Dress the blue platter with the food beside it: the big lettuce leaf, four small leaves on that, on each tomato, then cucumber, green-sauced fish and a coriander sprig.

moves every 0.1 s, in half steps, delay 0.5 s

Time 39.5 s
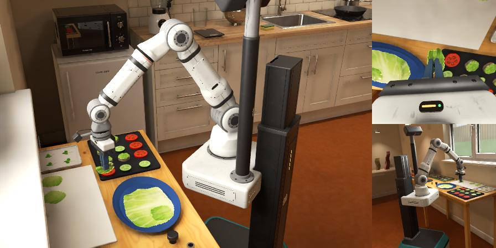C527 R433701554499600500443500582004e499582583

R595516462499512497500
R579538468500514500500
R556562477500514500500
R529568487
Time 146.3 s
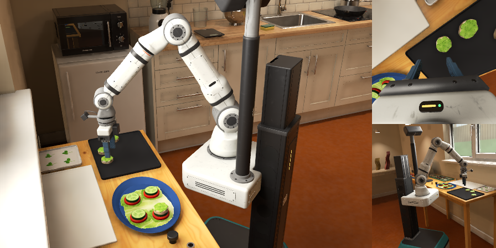C527 R424703592501600500510500599063e493583599

hold
hold
R500518500
R501536498
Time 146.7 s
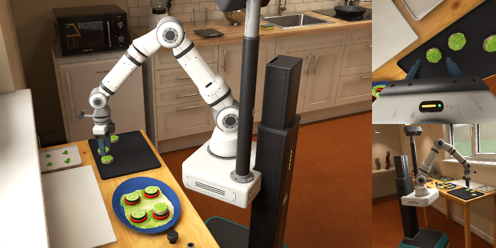C527 R420707597500600500510500599063e489586601

R501548498
R501544498
R500532500
R500520500
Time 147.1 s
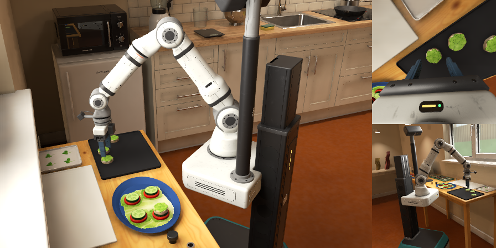C527 R420707597500600500510500599063e489586601

hold
R502502501
R502500501500500500478
hold
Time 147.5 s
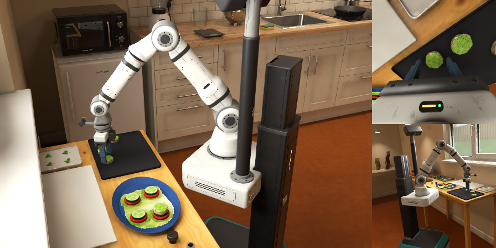C527 R420716597500600500510500599063e484590600

hold
hold
hold
hold
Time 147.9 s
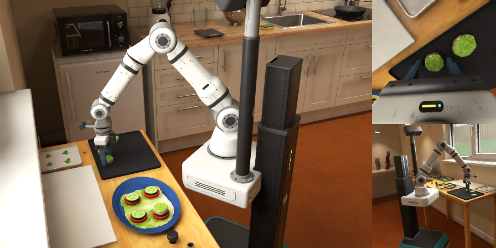C527 R420718597500600500510500599063e483590600

R500496500
R500484500
R500470500
R500464500
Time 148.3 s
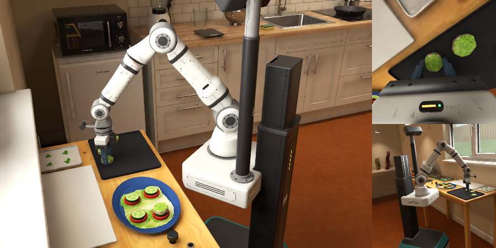C527 R420717597500600500510500599043e483590600

R500466500
R500476500
R500482500
R500490500
hold
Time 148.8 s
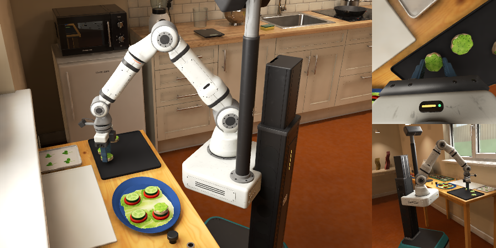C527 R420713597500600500510500599043e486588600

hold
hold
R510488480
R521474457
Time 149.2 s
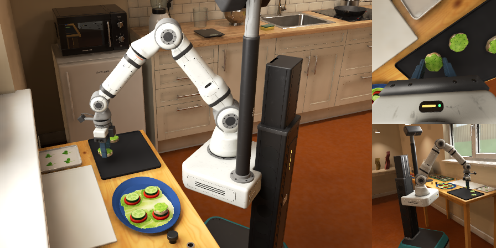C527 R420709597500600500510500599043e489586601

R536464428
R543466410
R548478399
R551488398
R549496397
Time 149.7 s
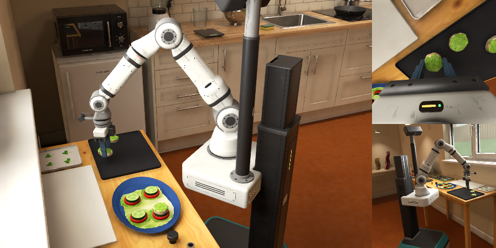C527 R421707594500600500510500599043e491585599

R550498395
R550500395
R550500395
R550500395
